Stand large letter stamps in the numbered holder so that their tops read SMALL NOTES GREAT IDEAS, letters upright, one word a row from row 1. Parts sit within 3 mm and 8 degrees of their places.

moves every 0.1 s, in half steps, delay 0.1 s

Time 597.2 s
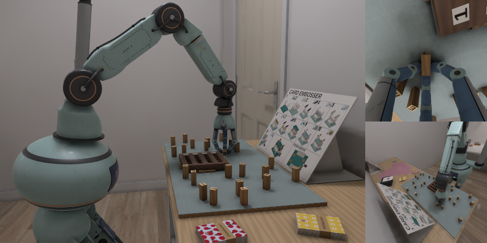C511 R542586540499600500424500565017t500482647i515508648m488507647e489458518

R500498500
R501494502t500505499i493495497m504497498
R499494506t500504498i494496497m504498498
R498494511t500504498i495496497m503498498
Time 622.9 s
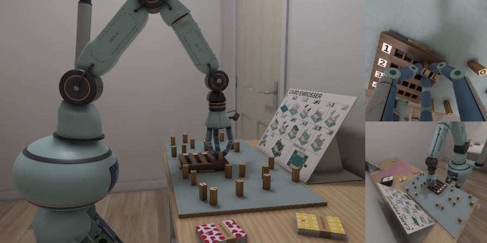C511 R531575498502600499508499400017t500484646i514509647m485509647e479442497

R503476493500504500500
R508474483500508500500t500498500i502501500m498501500
R522480460501518502500
R536490437503532501500t500499500i501500500
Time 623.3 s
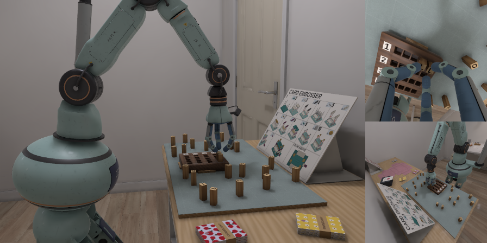C511 R532570495502600499503499400024t500480646i517510647m483510647e476440496

R546498419502542499500
R551498406500548500500
R552500403501548502500
R554500402501550502500
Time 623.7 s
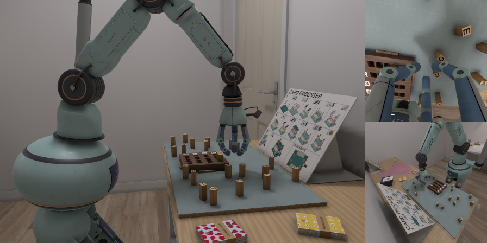C511 R542569477501600500471500404025t500479646i518510647m482510647e481444488

R555500401500550500500
R554502402500548500500
R545506414498544501500
R538508429498536501500
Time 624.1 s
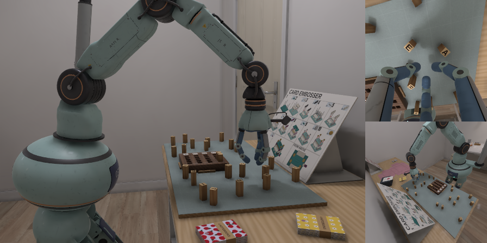C511 R554570455500600501438500421025t500479646i518510647m482510647e488453477

R527510452500524500500
R516510476499512498500
R505506492
hold
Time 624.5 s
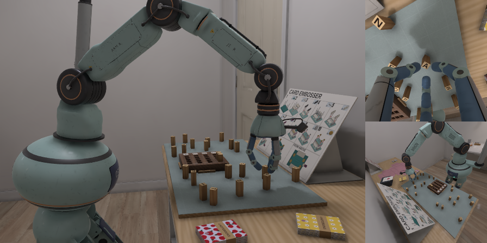C511 R559572446499600501427500432025t500479646i518510647m482510647e492460472

R500500500500500500500
hold
hold
R498512501
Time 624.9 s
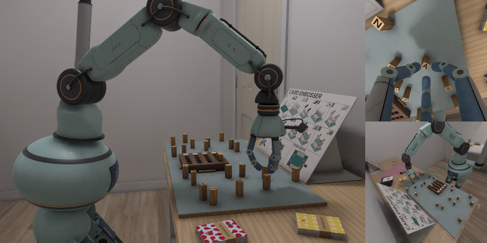C511 R559572446499600501427500432025t500479646i518510647m482510647e492460472

R498524501500498500500
R500528500
R500524500t500505500i495497500m505497500
R500516500
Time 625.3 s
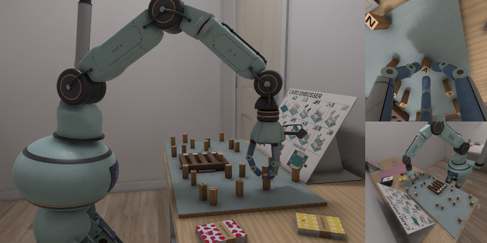C511 R559576446499600501427500431025t500480646i518510647m483510647e493462471

R500508500i495497499
Rt500505500i499499499m501499499
Rt500502499i495497498m505497498
Rt500504498i493496497m507496497
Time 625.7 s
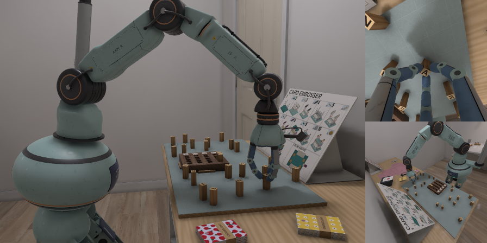C511 R559578446499600501427500431017t500484647i515508647m485509647e494463471

R500498500t500503498m507496497
R500486500
R499468503
R493450511500494500500
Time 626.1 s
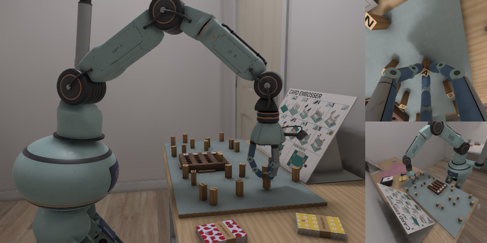C511 R559576446499600501427500431016t500484646i514507647m486508647e494462471

R485438529500486500500
R472444556500474500500
R459458581500462500500
R451474598500454500500
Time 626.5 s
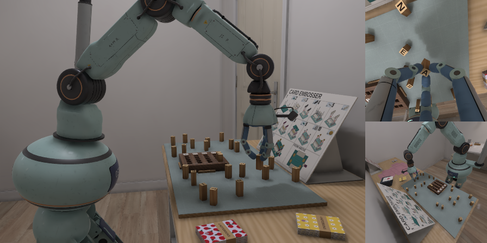C511 R554564456500600500438500421016t500484646i514507647m486508647e487453476

R447488607501450502500
R447496607501450502500
R445500608501450502500
R445500608501450502500
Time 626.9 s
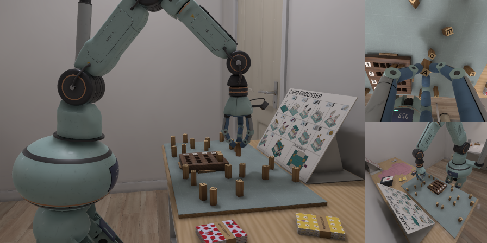C511 R543561479500600500472500404016t500484646i514507647m486508647e479442487

R448500601501452502500
R454500588501460502500i494498497
R466502569501468502500
R482506540501482502500
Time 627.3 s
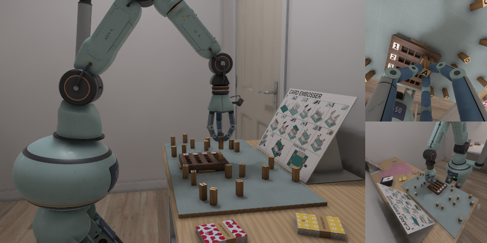C511 R532561500499600499505500400016t500484646i514507647m486508647e472437496

R494516516502494499500
R499530503502498499500
R500538500
R500532500
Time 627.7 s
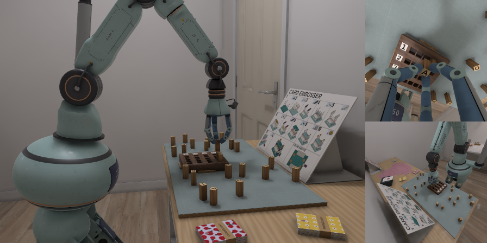C511 R531566503500600500511500401016t500484646i514508647m486508647e473438498

R500520500
R499510498
hold
hold
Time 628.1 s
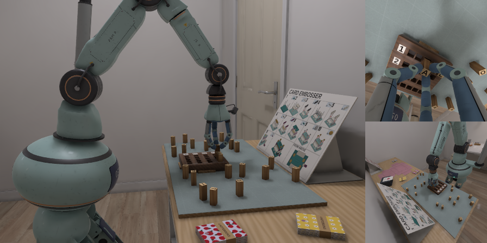C511 R530570503499600500511500401016t500484646i514508647m486508647e476440498

hold
R500500500499498503500i494498498m507498497
R502502499499496506500
R502504499
R502508499
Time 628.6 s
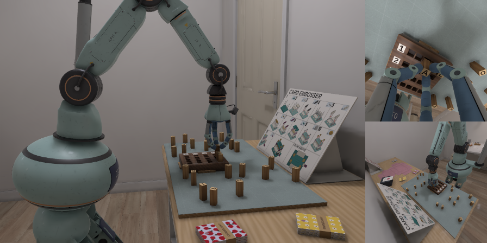C511 R530570503497600500512500401016t500484646i514508647m486508647e477441498

R500510500
R500510500
R500510500
R500512500
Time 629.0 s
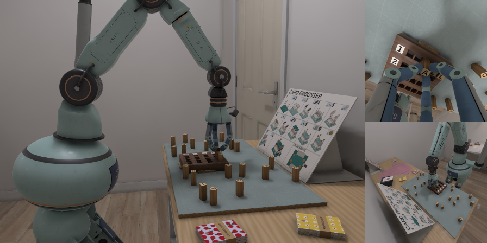C511 R531572503497600500513500401016t500484646i514508647m486508647e478442499

R500512500
R500510500
R500508500
hold
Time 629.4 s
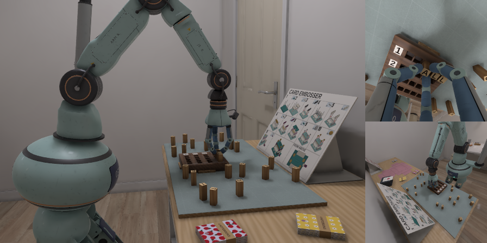C511 R531575503497600500513500401016t500484646i514508647m486508647e479443499

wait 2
Rt500502499i497499498m503499498
Rt500501500i499500500m501500500
R500494500t500498500i502501500m498501500
R500484500500498500500t500495500i504502500m496502500
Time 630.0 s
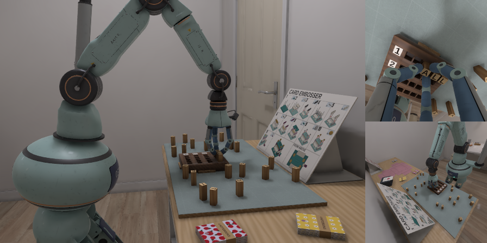C511 R531575503497600500513500401017t500484646i514508647m486509647e480443499

R502476492500494500500
R503472479500484500500t500498500
R507480451500464500500
R511490420500442500500
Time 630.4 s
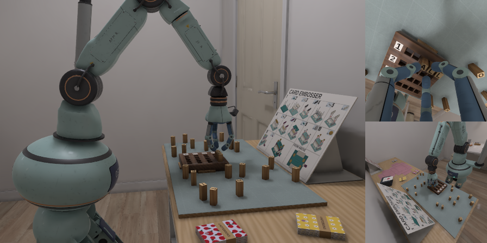C511 R531571501497600500519500402025t500480646i518510647m482510647e477441497

R513496394501422502500
R514500380501410502500t500499500
R515502374500406500500
R515500374500406500500
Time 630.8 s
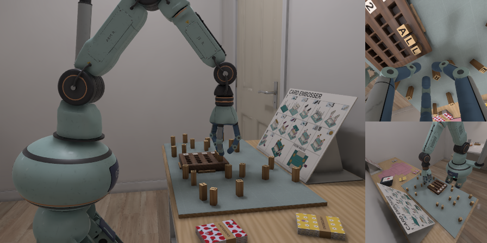C511 R533569479497600500567502426025t500480646i518510647m482511647e478442488

R515500374500406500500
R514502377501408497500
R512506388501416497500
R510508408500430500500
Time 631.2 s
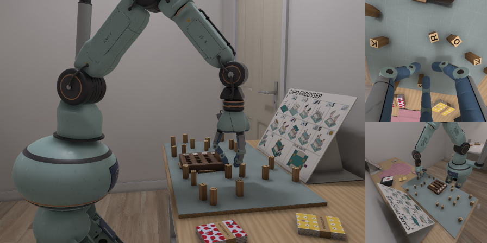C511 R536569452499600500599501487026t500479646i518510647m482511647e480445476

R508510438499452498500
R504510469499476498500
R501506490500492500500
R501502497498498501500
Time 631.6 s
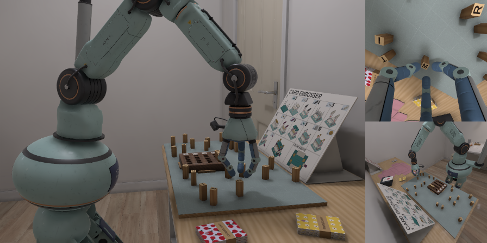C511 R538571438500600501597500524026t500479646i518510647m482511647e482450468

hold
hold
R499512503
R499524503502498499500
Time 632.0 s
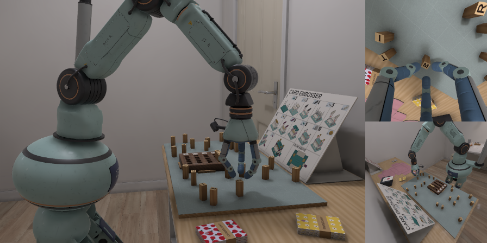C511 R538572437499600500597501525026t500479646i518510647m482511647e482450468

R501526502
R500524500t500505500i495497499m505497499
R500516500
R500508500t500505500i495498500m505497500
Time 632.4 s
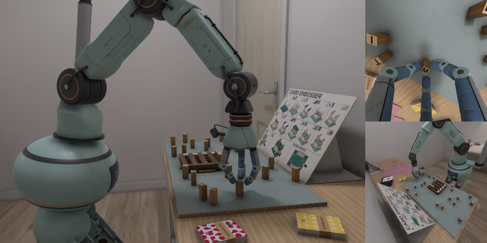C511 R538577437499600501597500526024t500480646i518510647m483510647e485453467

Rt500505500i496498500m504498500
Rt500502499i497499499m503498499
Rt500503498i494497497m505497497
R500500500i494497496m506497496
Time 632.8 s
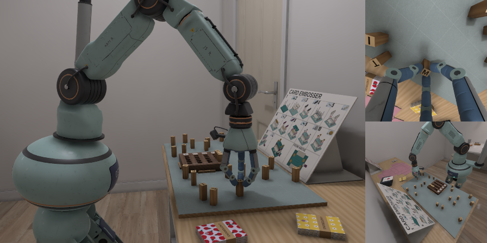C511 R538578437500600501597500526016t500485647i514508647m486508647e485453467

R500486500i495497497m505497497
R499468503499502498500m505498497
R497450514500510500500
R495440529500520500500
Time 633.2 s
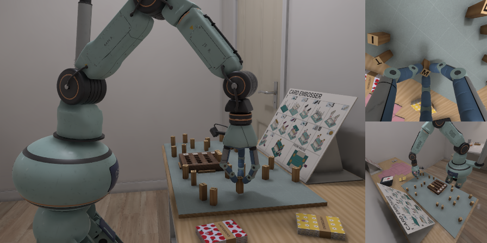C511 R538575438500600501597500525016t500484646i514507646m486508646e483451468

R494444558500540500500
R490458585501558502500
R488474600501568502500
R489488609500576500500
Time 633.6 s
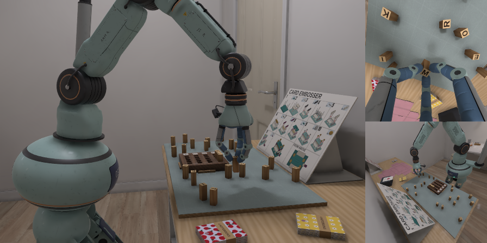C511 R536563450500600500600500496016t500484646i514507646m486508646e477443476

R487496610500578500500
R485498611501578502500
R485500611503578501500
R487502610502578499500
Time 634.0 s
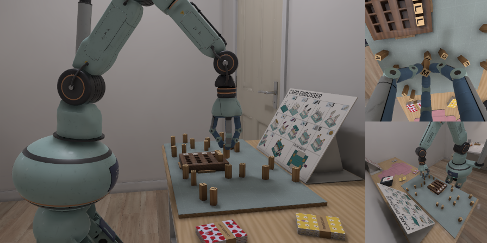C511 R534561474499600499581500442016t500484646i514507646m486508646e473438487

R487500610502578499500
R488500607503576501500
R489500590501564502500
R491502567501550502500
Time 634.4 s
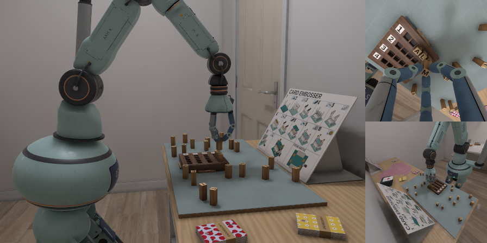C511 R531561498499600500536500407016t500484646i514507646m486508646e471436496

R496506538502530499500
R498516515502512499500
R499530506
R501538502
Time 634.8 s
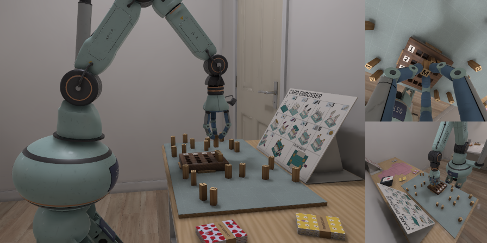C511 R530564508499600500511500401016t500484646i514507646m486508646e473438500

R502532499
R499520498
R500510500
R500504500
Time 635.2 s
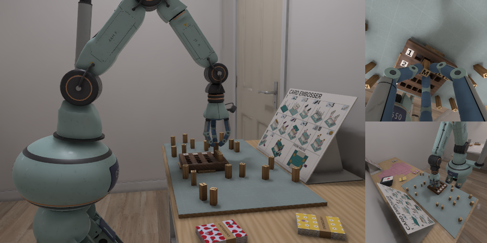C511 R530570508499600500512500401016t500484646i514507646m486508646e475440500

hold
hold
hold
R499500498502502499500
R499502498502502496500
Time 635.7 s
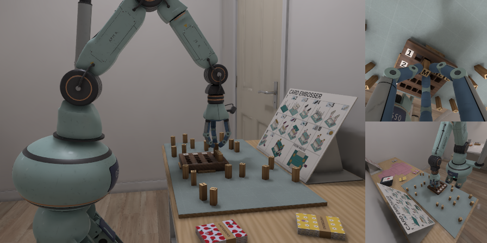C511 R530570508499600500511500401016t500484646i514507646m486508646e476440501

R502506499
R500510500
R500512500
R500510500
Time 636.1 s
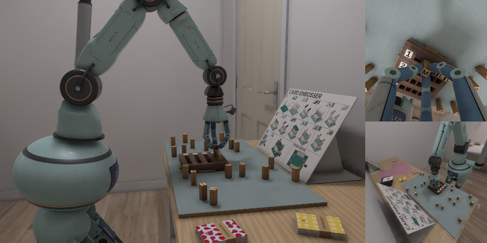C511 R530572508501600501511501401016t500484646i514507646m486508646e476440500

R500510500
R500510500
R500510500
R500510500
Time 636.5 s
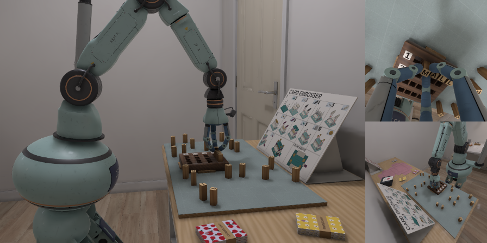C511 R530574508501600501511501401016t500484646i514507646m486508646e477442500

R500508500
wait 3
Rt500502499i497499499m503499499
Rt500499500i499500500m501500500
R500492500t500498500i502501500m498501500
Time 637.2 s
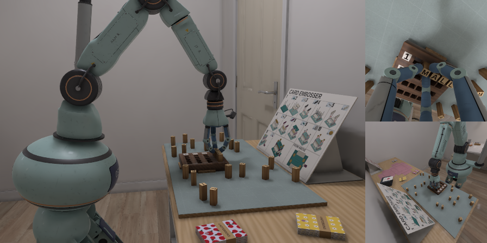C511 R530575508501600501511501401016t500484646i514507646m486508646e478442501

R500484500t500496500i503502500m497502500
R501476509
R504474521501496502500i502501500
R511480550500486500500t500499500i502501500
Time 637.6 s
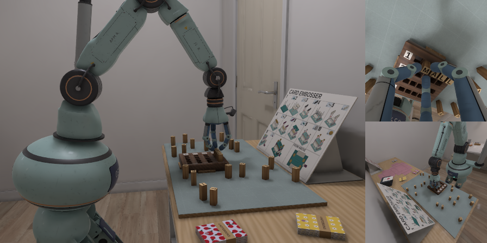C511 R530572509501600501511501401022t500481646i516509646m483510646e476441501

R515490580500480500500t500499500
R519498604498474501500i501501500m499500500
R523500618498470501500
R524500627500468500500
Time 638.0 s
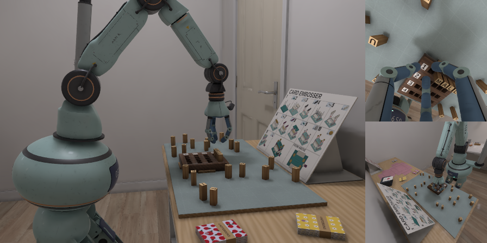C511 R533569525500600500525500403025t500479646i518510646m482510646e477442507

R524500624500468500500
R524500624501468502500
R523500625501468502500
R524500624502470499500
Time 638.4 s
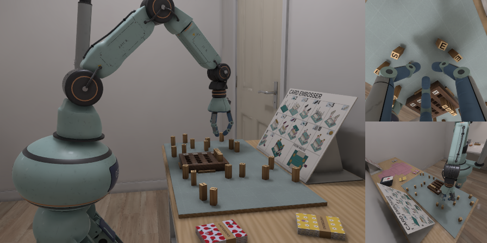C511 R539569553499600499548500412026t500479646i518510647m482510646e481451521

R523502623502470499500
R521506612500472500500
R518510593500476500500
R511510559502486499500
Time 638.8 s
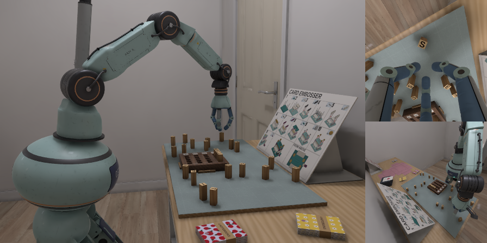C511 R544570579499600499567500425026t500479646i518510647m482510646e485463535

R505508527502494499500
R502504511
R501502502502498499500
R500502500
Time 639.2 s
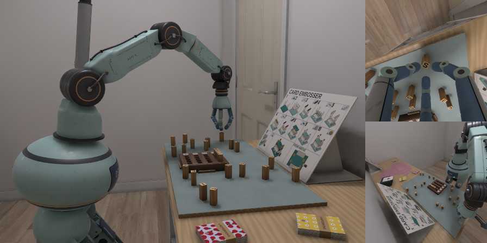C511 R546572588499600499572500430026t500479646i518510647m482510646e486470540

hold
R500502500i499500500m501500500
R500512500501500502500t500504499i495497498m505498498
R501524497t500500501i499500500m500501500
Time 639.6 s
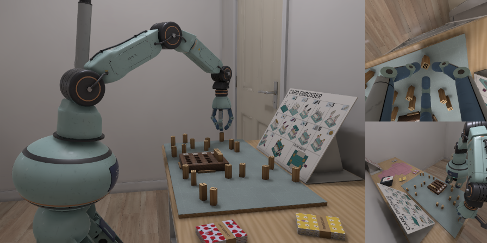C511 R546572588499600500572500431025t500479646i518510646m482510646e486470540

R501526497t500500501m499501501
R500524500t500504501i498499501m502499501
R500516500
R500508500t500506499i496498500m504497500
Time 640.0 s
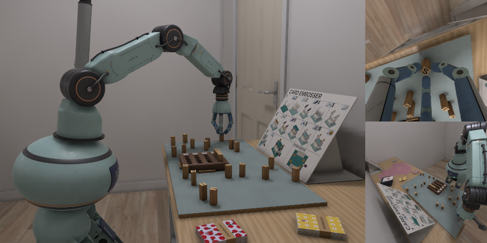C511 R546578587499600500572501431021t500482647i516509647m484510647e487472540

Rt500506500i496497500m504497500
Rt500503498i497498498m503498498
Rt500504497i494496496m506497496
R500498500t500503498i493497496
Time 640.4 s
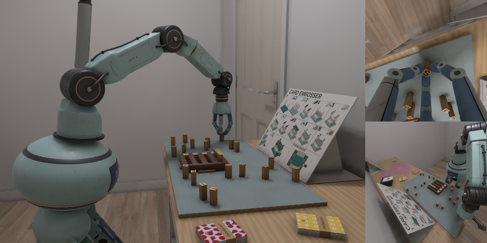C511 R546578587499600500572501431015t500486647i514508647m485508647e487473540

R500486500
R501468497m505498498
R498450485500504500500
R493438467500508500500
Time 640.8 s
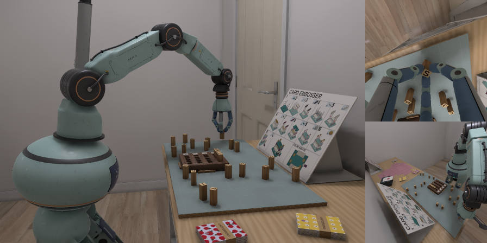C511 R546573587499600500572501431014t500486646i514508646m486508646e487471540

R486442433500518500500
R479456404500526500500
R474474384498530501500i494498498m506499498
R473486372498534501500
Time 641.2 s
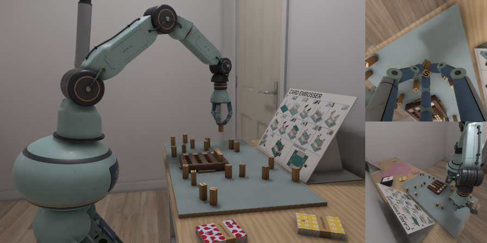C511 R542562570499600500561501421014t500487646i514508646m486508646e482457530

R473496372498536501500
R473500372498536501500
R472504371498534501500
R473508375498534501500
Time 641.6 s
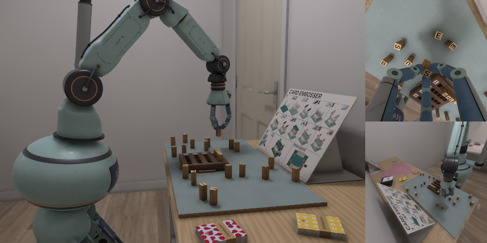C511 R536561542499600500537501407015t500487646i514508647m486509646e476444516

R473518380498532501500
R478526391498530501500t500502499i493498497m507498497
R483532421498522501500
R489530453498512501500
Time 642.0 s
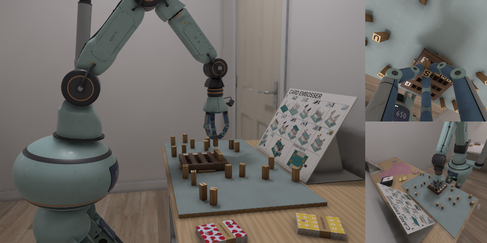C511 R530566517499600501515501401015t500487646i514508647m486509646e474439505

R496522479
R501512494499502498500
R500506500
hold
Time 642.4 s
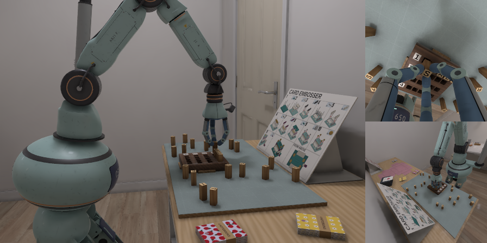C511 R529570513499600500511500401015t500487646i514508647m486509646e475440503

Rt500501500
hold
hold
R500502504497498499500t500501499m506499498
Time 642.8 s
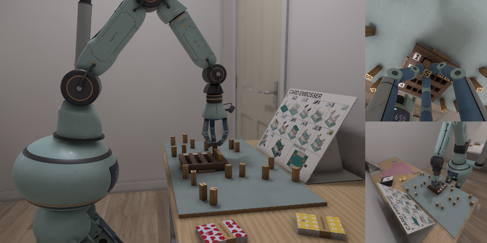C511 R529570513499600500511500401015t500486647i514508647m486509646e475440503

R502504506493498497500
R500506504
R499510503m507498497
R500510500
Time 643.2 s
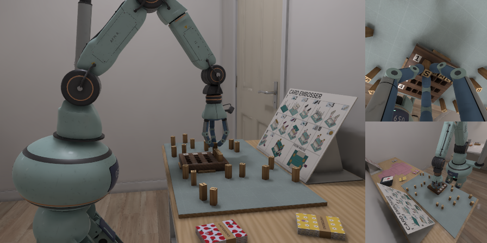C511 R529571514501600497512497401015t500486646i514508647m486509646e476441504

R500510500
R500510500m506499498
R500512500
R500512500
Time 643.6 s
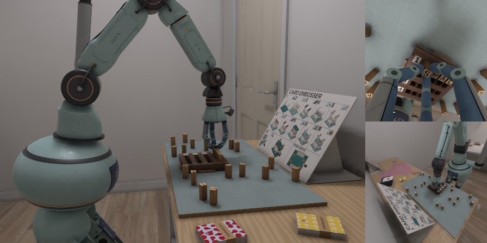C511 R529574514501600497512497401015t500486646i514508647m486509646e477442504

R500510500
R500506500
hold
hold
